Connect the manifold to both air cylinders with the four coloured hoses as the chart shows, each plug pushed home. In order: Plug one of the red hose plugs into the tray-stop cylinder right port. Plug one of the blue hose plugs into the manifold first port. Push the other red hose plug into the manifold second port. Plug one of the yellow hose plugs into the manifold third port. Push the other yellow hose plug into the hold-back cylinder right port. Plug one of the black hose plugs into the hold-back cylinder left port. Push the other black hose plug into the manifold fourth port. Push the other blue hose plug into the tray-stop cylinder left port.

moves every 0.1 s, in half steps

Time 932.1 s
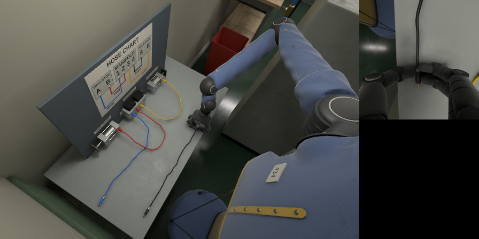C560 R564752382500600500413500550009t500481658i515508660m485515660e639618445

Rt500517491i500488493m500487494
R500496497t500518489i500486491m500486492
R501478498t500517490m500486493e503486500
R502454497503496500500t500516491i500486492m500487493e510478503
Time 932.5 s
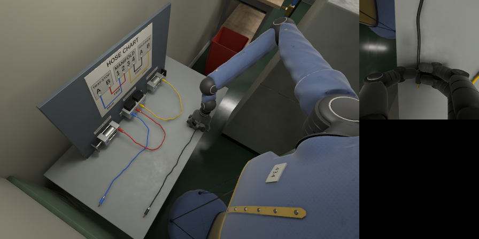C560 R564751382500600500413500550004t500484657i515508660m485514659e638617445

R501430496508486503500t500512494i500489494m500490495e518470503
R500418497511476506500t500513493i500488494m500489495e523468502
R489416504517466510500t500515492i500486492m500488494e519466502
R475428516523462512500t500516491i500485491m500486493e510474503
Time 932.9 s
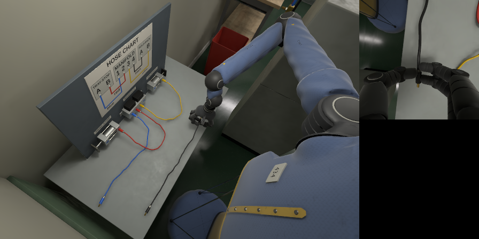C560 R563735383494600507406492535004t500485658i515509661m485514660e641610445

R455448536530454513500t500517490i500484490m500485492
R439472552534448511500
R427494561532442507500
R421506566530438500500
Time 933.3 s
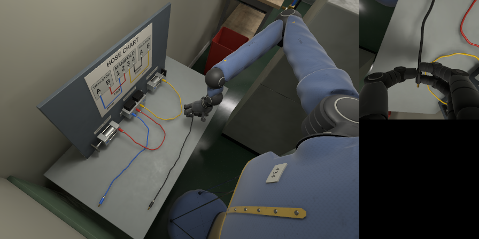C560 R550728394481595523402481495004t500485658i515509660m485514660e639609446

R423510567528436496500e498502499
R420510567526436495500e500496500
R425508567513440492500
R431508563498444489500
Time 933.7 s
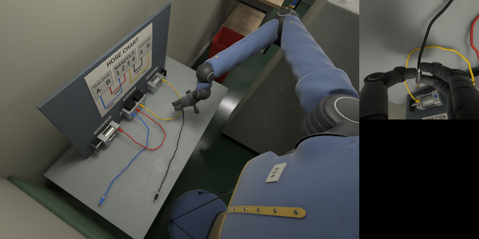C560 R534731408474593528414491449004t500485658i515509660m485514660e637609446

R435506561480446487500e527500498
R436504559467450488500e518520496
R439504559457456490500e497524498
R443506552458462493500
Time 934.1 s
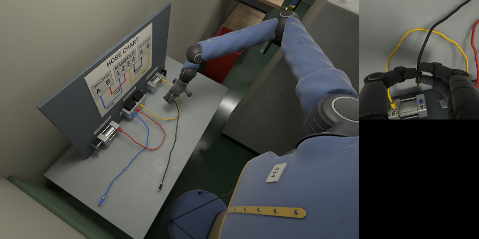C560 R520733420479598498437485424004t500485658i515509660m485513660e637611446

R445504546465468496500
R447502538474474501500
R453500530486484502500
R460500523496492502500
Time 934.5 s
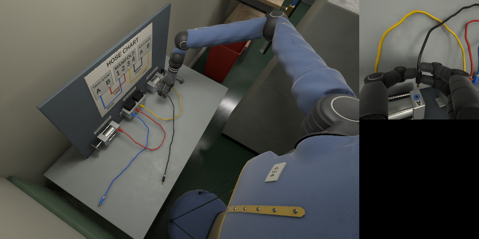C560 R509735429483595475452469418004t500485658i515509660m485513660e626613446

R473500512t500516491i500485491m500486493
R488498506t500512493i500488493m500489494
hold
Rm500489494
